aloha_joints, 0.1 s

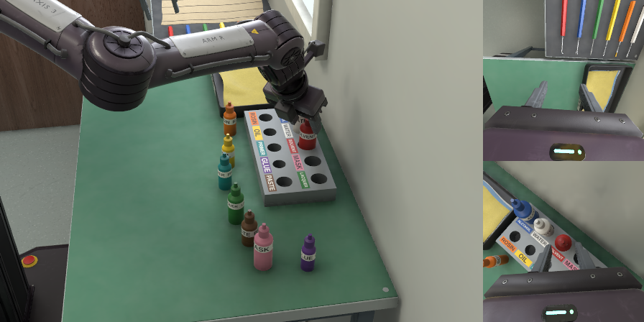R joints 63 33 -74 69 -54 -12 68, 641 -122 898, 33 34 -88, 71 -71 0, 44. L joints 98 86 -115 128 -66 -17 38, 373 332 950, 21 -1 -98, 98 0 21, 60. Torso joints 803. Base. Camera 383 -1126 1610, 10 78 -62, 99 -13 -1
[1.713, 1.508, -2.014, 2.232, -1.152, -0.304, 0.663, 0.55, 1.099, 0.578, -1.289, 1.200, -0.941, -0.207, 1.184, 0.40, 0.803, 0.000, 0.000, 0.000]

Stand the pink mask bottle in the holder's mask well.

[1.713, 1.507, -2.014, 2.232, -1.152, -0.304, 0.663, 0.55, 1.104, 0.591, -1.282, 1.222, -0.956, -0.209, 1.195, 0.40, 0.803, 0.000, 0.000, 0.000]
